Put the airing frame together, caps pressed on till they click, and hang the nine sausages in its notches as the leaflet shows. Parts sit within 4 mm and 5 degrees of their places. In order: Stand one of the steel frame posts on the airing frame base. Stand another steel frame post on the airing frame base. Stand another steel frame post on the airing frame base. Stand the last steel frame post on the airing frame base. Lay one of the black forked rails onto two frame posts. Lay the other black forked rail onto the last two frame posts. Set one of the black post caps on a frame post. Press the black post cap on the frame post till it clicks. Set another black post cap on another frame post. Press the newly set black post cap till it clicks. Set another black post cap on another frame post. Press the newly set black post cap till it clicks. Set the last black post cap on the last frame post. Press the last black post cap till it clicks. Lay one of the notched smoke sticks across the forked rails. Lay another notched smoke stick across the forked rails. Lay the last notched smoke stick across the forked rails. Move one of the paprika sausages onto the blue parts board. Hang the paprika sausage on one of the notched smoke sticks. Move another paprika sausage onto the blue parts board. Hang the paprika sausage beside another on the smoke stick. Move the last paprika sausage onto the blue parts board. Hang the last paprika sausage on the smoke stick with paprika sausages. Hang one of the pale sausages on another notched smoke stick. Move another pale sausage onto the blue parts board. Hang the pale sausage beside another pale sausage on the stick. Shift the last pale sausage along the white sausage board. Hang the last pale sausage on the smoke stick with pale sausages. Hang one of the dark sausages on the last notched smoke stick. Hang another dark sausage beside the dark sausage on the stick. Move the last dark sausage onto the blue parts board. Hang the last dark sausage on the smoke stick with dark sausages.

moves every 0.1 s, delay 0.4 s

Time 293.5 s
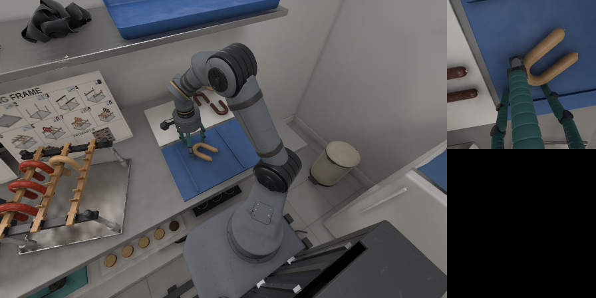C553 R462657375498600501588502453085e501550343

hold
hold
R500500500500500499485
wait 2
R500500500500500501500
hold
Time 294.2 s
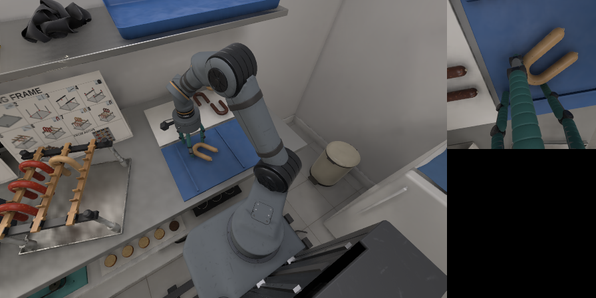C553 R461657375498600501588502453085e500550343

R500499500
R500496500501500502500
R500490500503500505500
R501484499505500510500
R501480499507500513506
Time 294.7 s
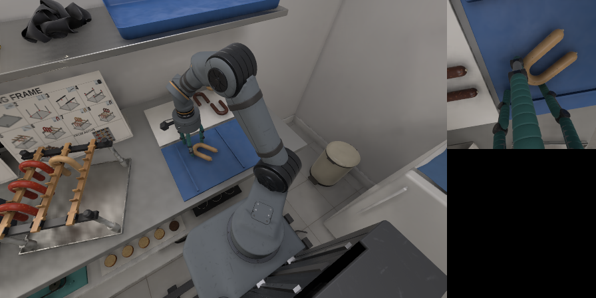C553 R461657375498600501588502453075e500550343

R499479498508501514500
R494479495508503514500
R484477489508506512500
R475473483508509510500
R467471478508510507500
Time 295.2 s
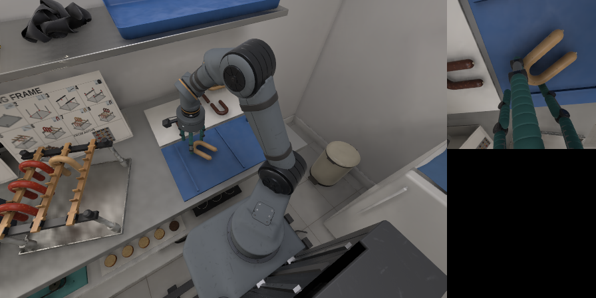C553 R461651375485598509587518454074e510545337

R462471476508510506500
R460470477509510506500
R460468478509510507500e488504483
R460467477509510507500
R462468477509509507500
